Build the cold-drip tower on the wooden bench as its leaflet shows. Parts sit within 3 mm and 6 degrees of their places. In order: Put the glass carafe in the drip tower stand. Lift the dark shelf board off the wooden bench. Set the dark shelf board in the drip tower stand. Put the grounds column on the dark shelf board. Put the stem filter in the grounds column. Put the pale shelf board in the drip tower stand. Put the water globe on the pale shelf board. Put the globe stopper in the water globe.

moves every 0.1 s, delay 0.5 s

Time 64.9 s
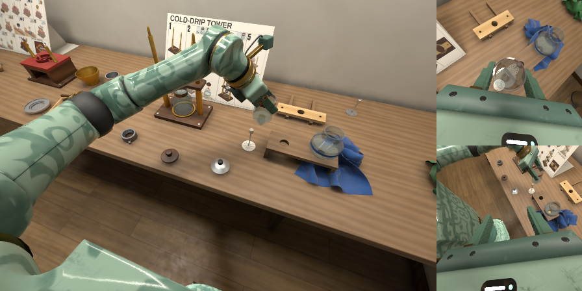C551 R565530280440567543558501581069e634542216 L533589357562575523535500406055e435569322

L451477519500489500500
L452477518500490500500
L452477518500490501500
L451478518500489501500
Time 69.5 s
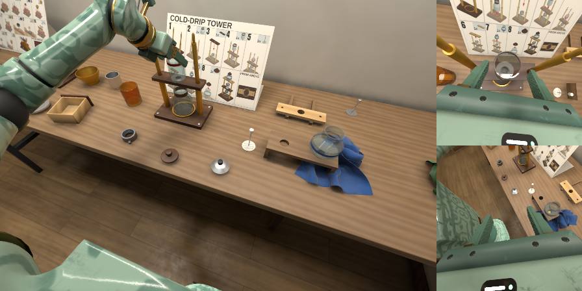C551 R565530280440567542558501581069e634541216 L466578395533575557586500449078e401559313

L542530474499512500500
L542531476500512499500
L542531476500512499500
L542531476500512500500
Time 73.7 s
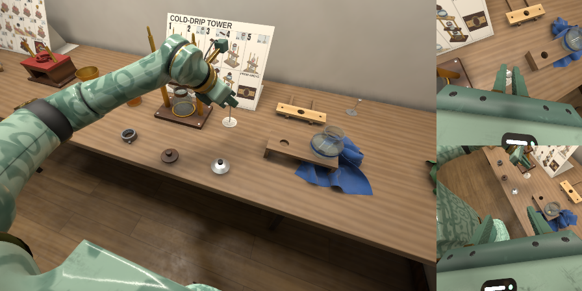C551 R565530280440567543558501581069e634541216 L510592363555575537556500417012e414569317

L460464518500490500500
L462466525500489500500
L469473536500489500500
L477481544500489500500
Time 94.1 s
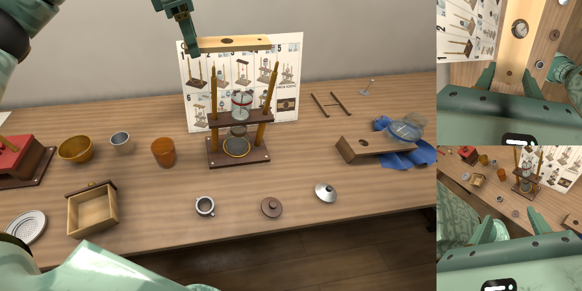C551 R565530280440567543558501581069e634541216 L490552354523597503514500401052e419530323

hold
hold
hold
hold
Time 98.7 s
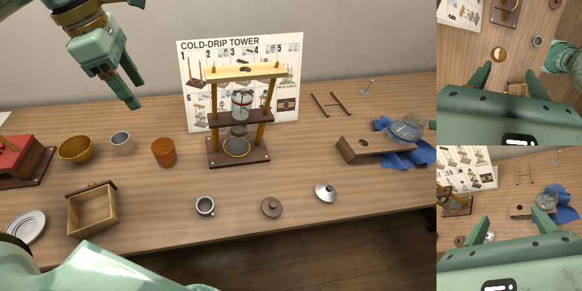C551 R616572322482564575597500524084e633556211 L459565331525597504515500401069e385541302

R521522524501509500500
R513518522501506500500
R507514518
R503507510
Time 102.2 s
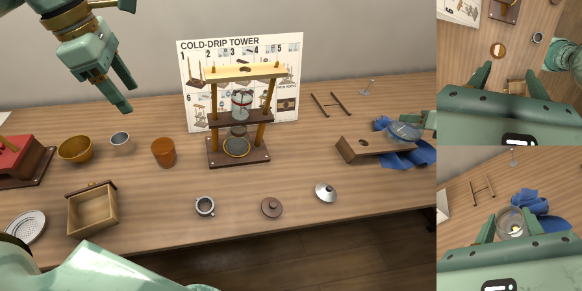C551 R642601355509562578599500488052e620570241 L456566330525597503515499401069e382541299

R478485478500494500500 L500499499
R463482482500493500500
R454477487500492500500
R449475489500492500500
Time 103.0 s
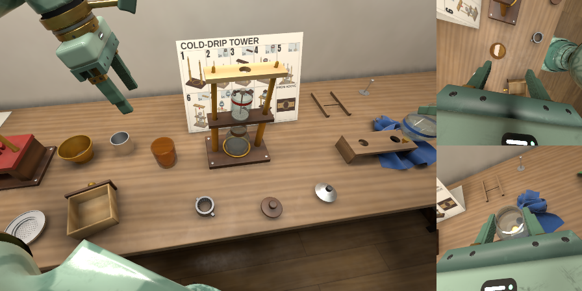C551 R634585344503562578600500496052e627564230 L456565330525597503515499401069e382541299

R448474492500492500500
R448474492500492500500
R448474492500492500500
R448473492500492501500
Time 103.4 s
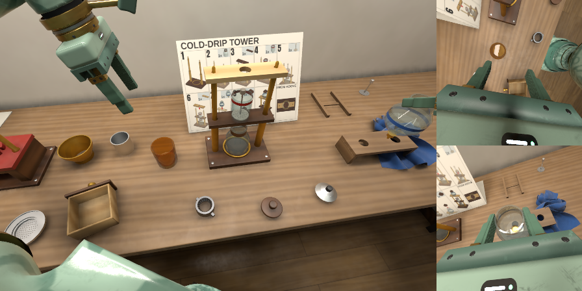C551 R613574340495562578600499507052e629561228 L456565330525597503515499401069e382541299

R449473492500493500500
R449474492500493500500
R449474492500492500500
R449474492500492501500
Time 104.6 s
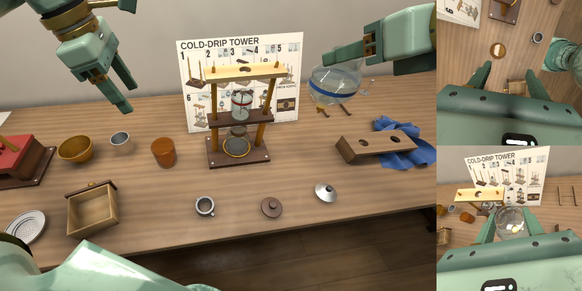C551 R548542330471562572592499538052e617544256 L456565330525597503515499401069e383541299

R475490541501491500500
R485495546501492501500
R492499543501494501500
R497505531
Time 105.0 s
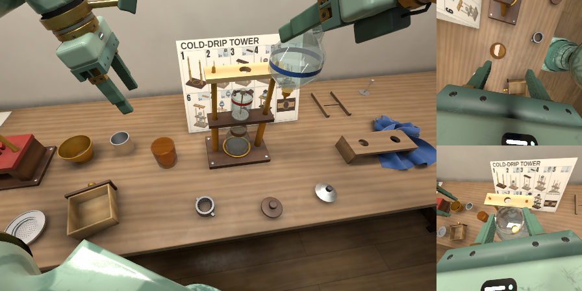C551 R527532329463563568588500548052e605535268 L456565330525597503515499401069e383541299

R499509517501499500500
R501507507501499500500
hold
hold
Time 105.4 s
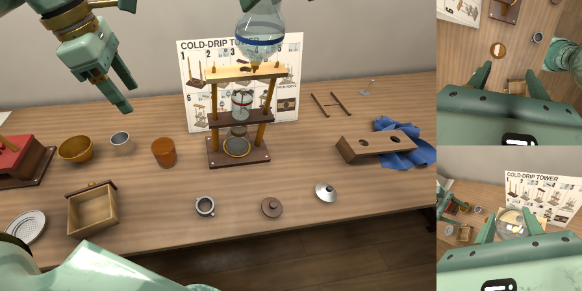C551 R514527344454563562580500560052e592532276 L456566330525597503515499401069e383541299

hold
R499503499500500501500
R499507499
R499510499500500501500
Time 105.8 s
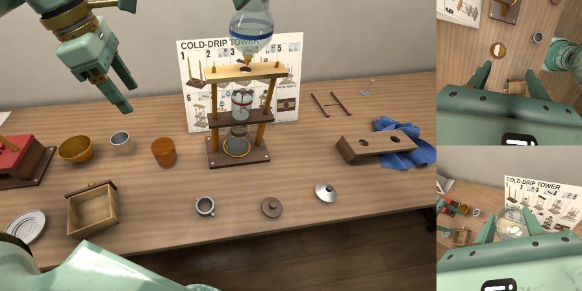C551 R513530353452563561578499562052e587533278 L456565330525597503515499401069e383541299

R500512499
R500513499
R500513499
R500512499
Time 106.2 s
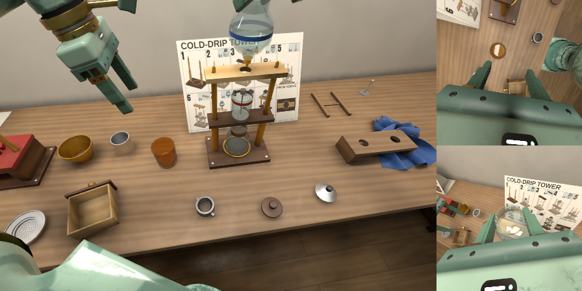C551 R513531353451562561578500562052e587534278 L456565330525597503515499401069e383541299

R500510499
R500509499
R500506499
R500503499
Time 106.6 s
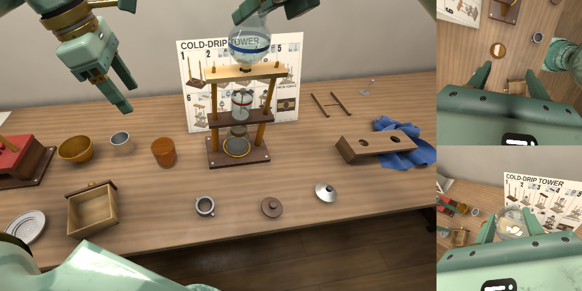C551 R513536353451562561578500562052e588538278 L456565330525597503515499401069e383541299

hold
hold
R500500500500500500524
hold
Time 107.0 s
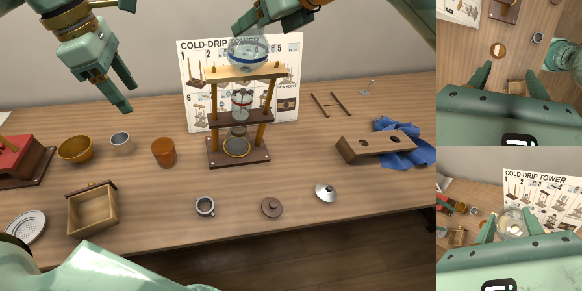C551 R513541353451562561578500562052e589541278 L456565330525597503515499401069e383541299

hold
hold
R502496496
R507490489
R513488482
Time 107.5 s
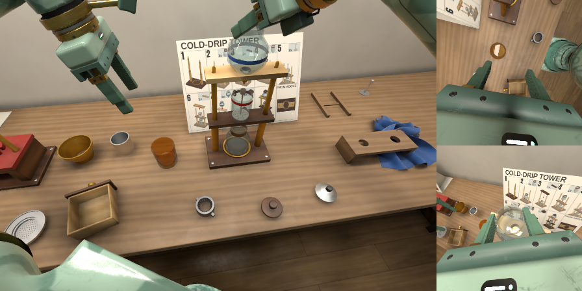C551 R513541353451562561578500562054e589542278 L456565330525597503515499401069e383541299

R517491476499499500500e518501490
R517500474499497499500
R514513475499495498500
R513527475498493498472
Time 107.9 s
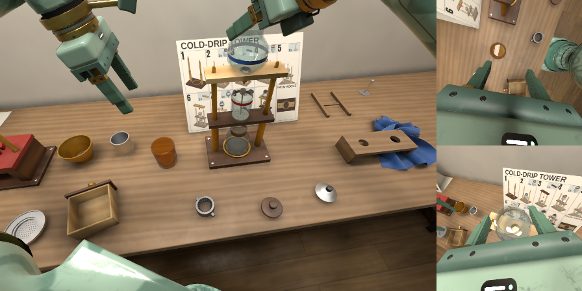C551 R513541352451562561578500562076e590542278 L456566330525597503515499401069e383541299

R513538473498492498500
R514544472498492498500
R513546472498492497500
R513546473498491497500
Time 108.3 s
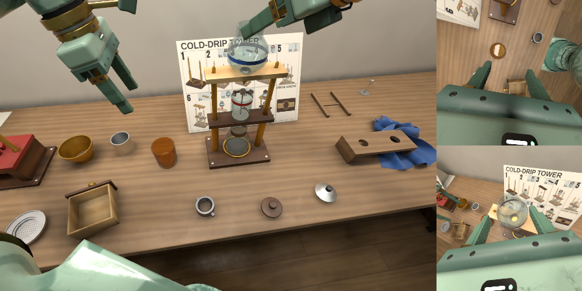C551 R519538344450562560577500564076e597542274 L456566330525597503515499401069e383541299

R512546473497491497500
R513546473497492498500
R513546474498492498500
R513546474498492497500
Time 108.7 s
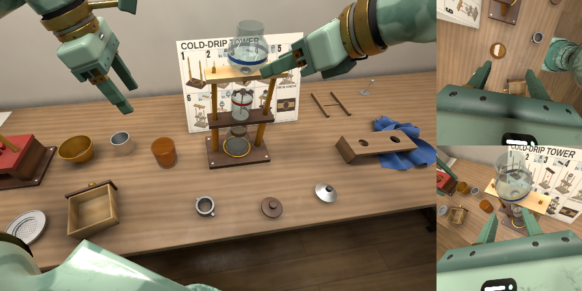C551 R525553333446565554570499571048e607552266 L456566330525597503515499401069e382541299

R512545474498492497500
R513545473498492498500
R513545473497491498500
R513545474497491497500
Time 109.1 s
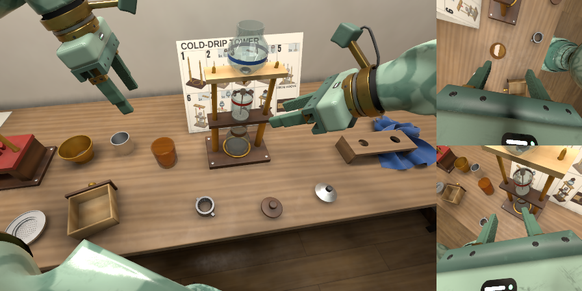C551 R531572322443568545561499579048e614563254 L456566330525597503515499401069e383541299

R513545475498492497500
R510544477498493498500
R505541481498494498500
R499533490499496499500
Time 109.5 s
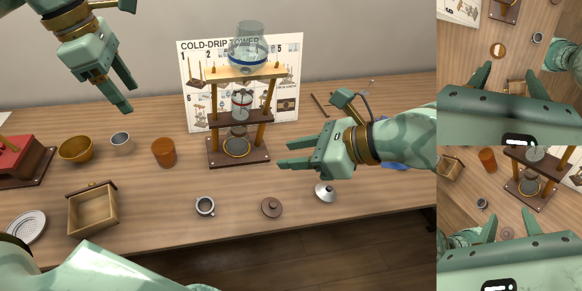C551 R536592311440571537551499586048e620571241 L456566330525597503515499401069e383541299

R493526498500498499500
R491516501
hold
R499501500
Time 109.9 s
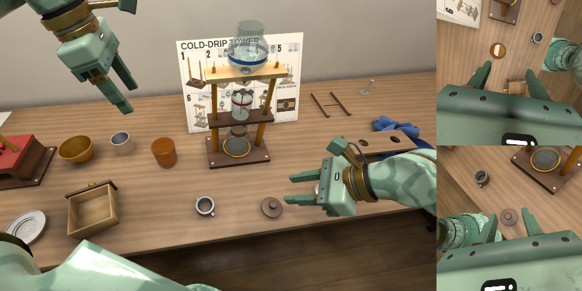C551 R541611301439574527541500591048e622575230 L456566330525597503515499401069e383541299

hold
hold
R495506503
R489513506
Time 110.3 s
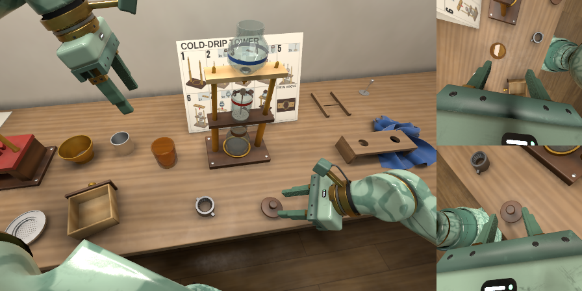C551 R539623298439575524537500593048e620580229 L456566330525597503515499401069e383541299

R487516506499500500500
R489514504
R494508502
hold
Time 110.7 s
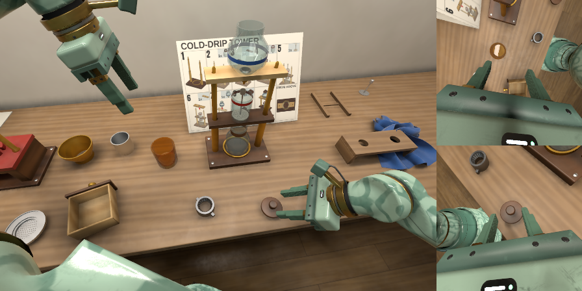C551 R539623299439575524537500593048e620580230 L456566330525597503515499401069e383541299

hold
R500499500501500500460
R500499500500500500460
R500500500500500500460
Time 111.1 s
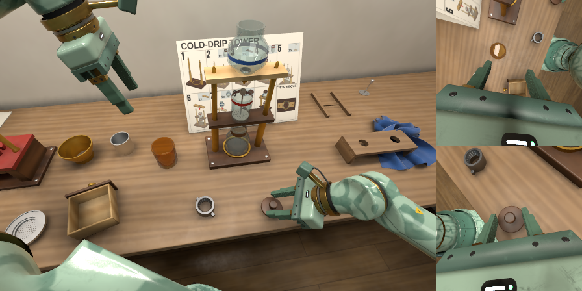C551 R534630301439576523537501593048e616584233 L456566330525597503515499401069e383541299

R500500500500500500479
hold
hold
hold
hold
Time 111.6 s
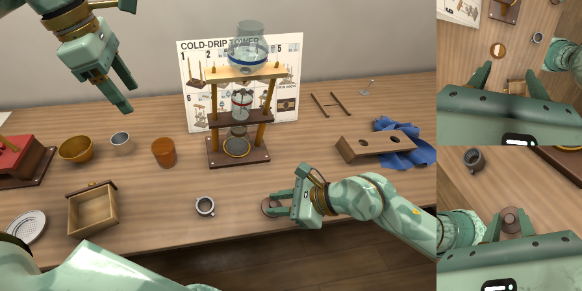C551 R534630301439576524537500593021e616584233 L456566330525597503515499401069e383541299

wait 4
R500491500
R500481500
R499472502500502500500
R497466504500503500500
R494457508500506500500
R492451512500508500500
R491448513500509500500
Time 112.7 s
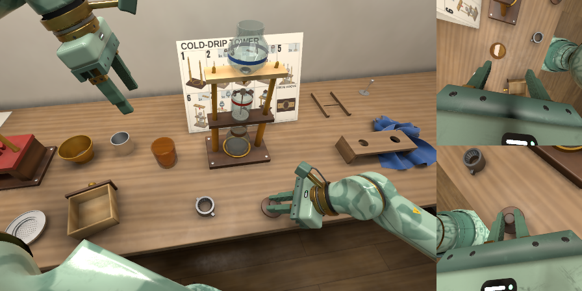C551 R534629301439576524537501593020e616584233 L456566330525597503515499401069e383541299

R491446514500510500500
R491446513500510500500
R491446514501510500500
R491446513501510500500
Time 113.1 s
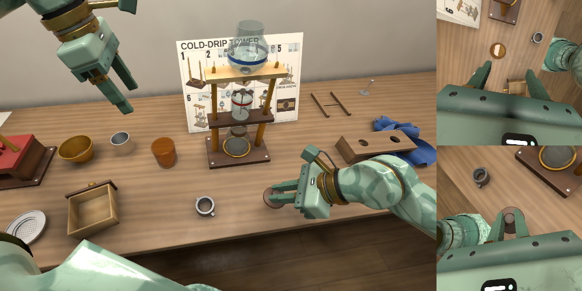C551 R533614303440576527542500591020e617579237 L456566330525597503515499401069e382541299

R492446513500509500500
R492446514500509500500
R492446514500510500500e485467526
R492445513501510500500
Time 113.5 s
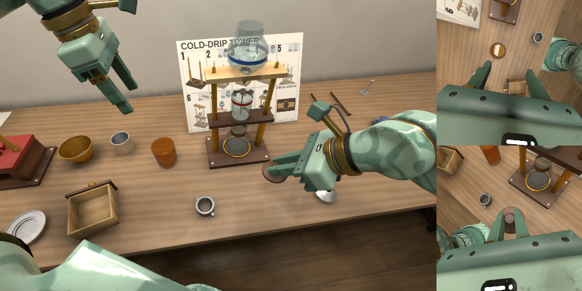C551 R529592309445576535554501584020e616571248 L456566330525597503515499401069e383541299

R491446513501510500500
R491446514501510500500
R491447516500510500500
R491450522500511500500
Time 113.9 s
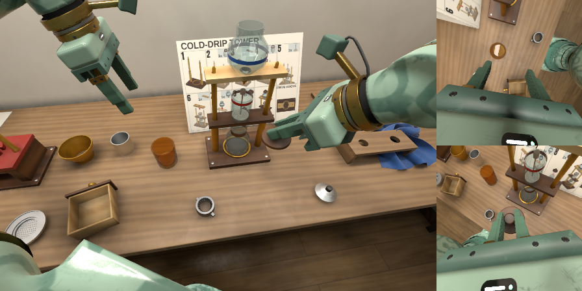C551 R526569315451576543566500575020e611558260 L456566330525597503515499401069e383541299

R490456530501512500500
R489469540501512501500
R489482548501511501500
R490493550501510500500
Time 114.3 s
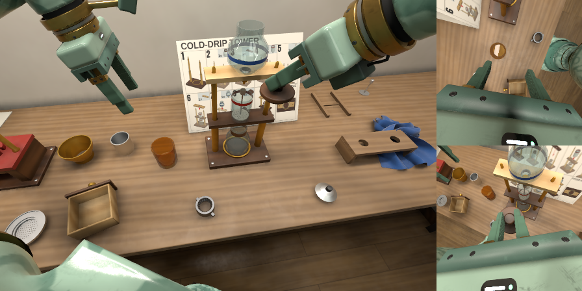C551 R522546320457575550576500565020e604541269 L456566330525597503515499401069e383541299

R491500544502508500500
R494506530502506500500
R498510517
R500508507501501500500
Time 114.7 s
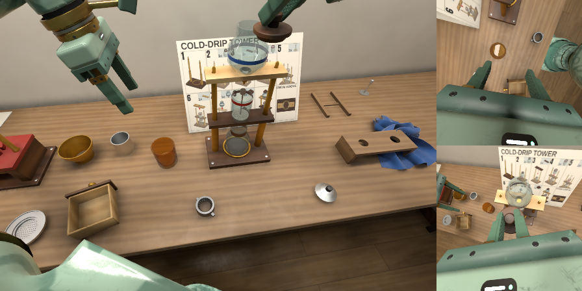C551 R518528333466576556586501551020e592524274 L456566330525597503515499401069e383541299

hold
R500501500
hold
hold
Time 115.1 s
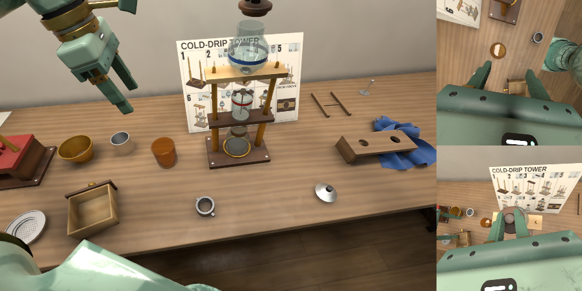C552 R514527350473576559591500541020e580521279 L456566330525597503515499401069e383541299

R500502500
R500504500e499506502
R500505500
R499505499
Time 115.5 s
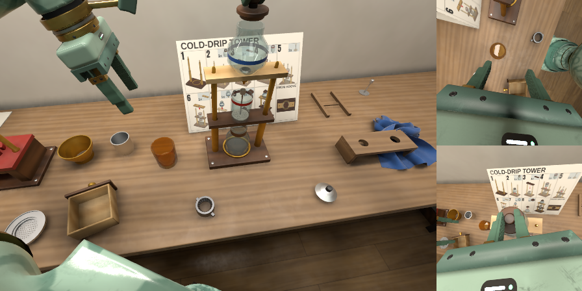C551 R514529353474575560592500540020e579522279 L456566330525597503515499401069e383541299

R500506499
R500505499
R500505500
R500504500
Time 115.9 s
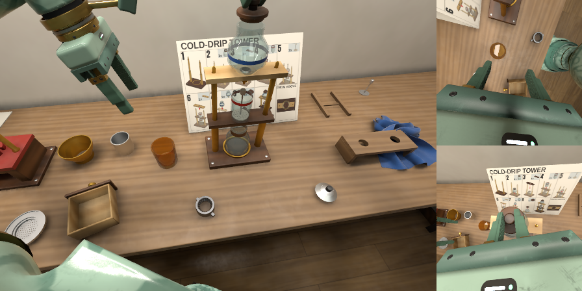C551 R514530353474575560592500540020e579524280 L456566330525597503515499401069e383541299

R500503499
R500501499
hold
hold
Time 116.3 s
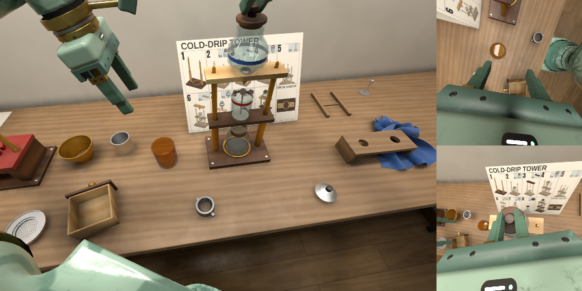C551 R514533353473575560592500540020e579526280 L456566330525597503515499401069e383541299

R500500500500501500522
hold
R500500499500500500500
hold
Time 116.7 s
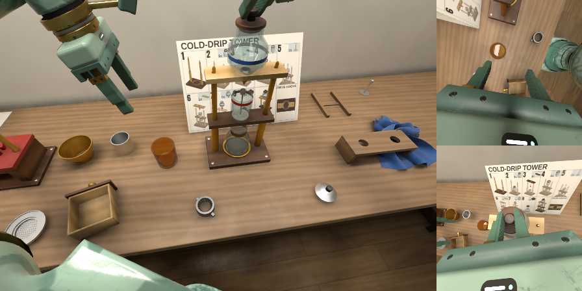C551 R514534353473575560592500540020e580527280 L456566330525597503515499401069e383541299

R501497497
R503491493
R506485487
R508481480
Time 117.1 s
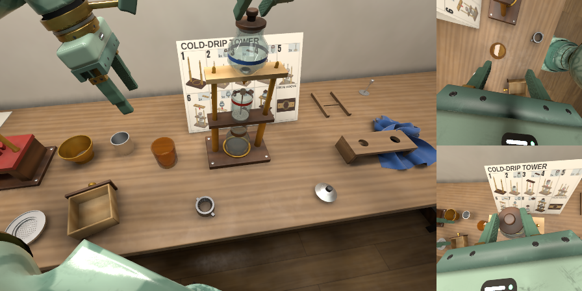C551 R514535353474575560592500539042e580526280 L456566330525597503515499401069e383541299

R511483474500500500540
R515487466500500500540
R517492461499500500539
R517494460
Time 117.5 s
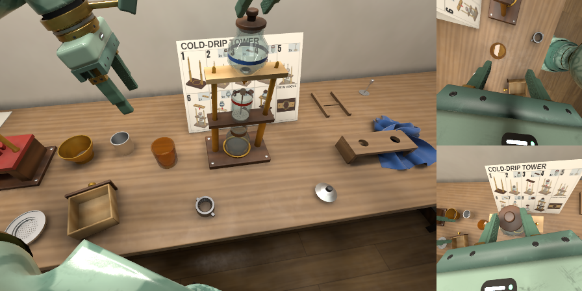C552 R514532351474575560592500540042e580526280 L456566330525597503515499401069e383541299

R514496465
R510497475
R506498484
R503499493
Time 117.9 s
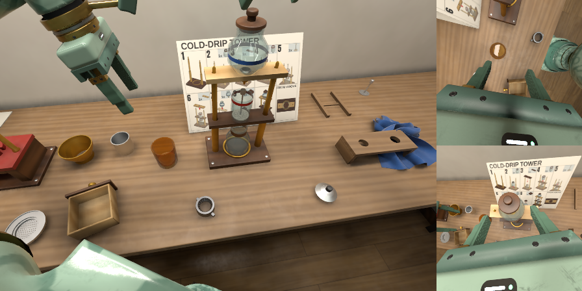C551 R520526339474575561592500539082e588522276 L456566330525597503515499401069e383541299

hold
hold
hold
R500500499
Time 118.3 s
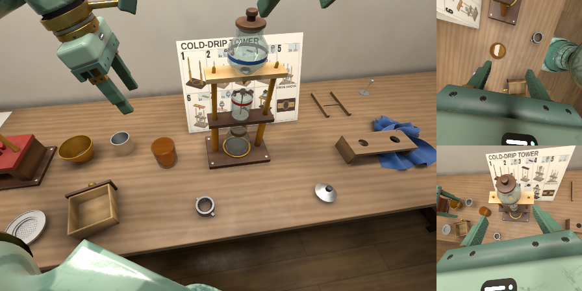C551 R525524327474575561592501539090e597521270 L456566330525597503515499401069e382541299

hold
hold
hold
hold
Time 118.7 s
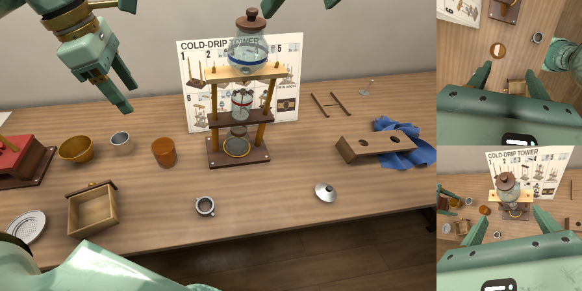C551 R526524326474575560592501539090e598521270 L456566330525597503515499401069e383541299

hold
hold
hold
hold
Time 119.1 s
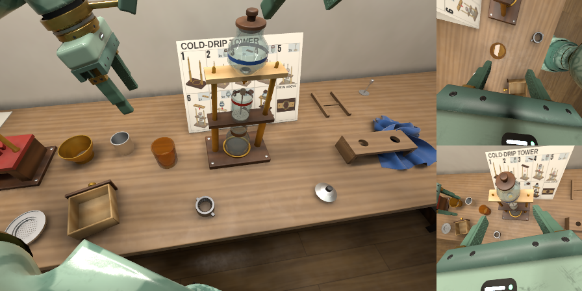C551 R526524325474575560592501540090e598521270 L456566330525597503515499401069e383541299

hold
hold
hold
hold
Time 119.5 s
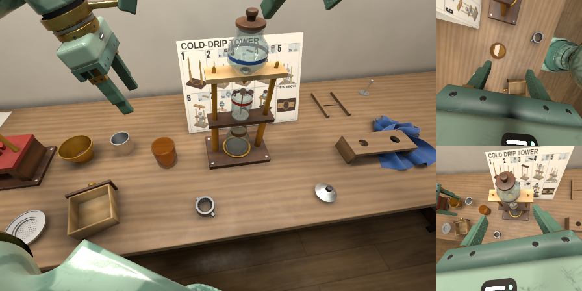C551 R526524325474575560592501540090e598521270 L456566330525597503515499401069e383541299

done
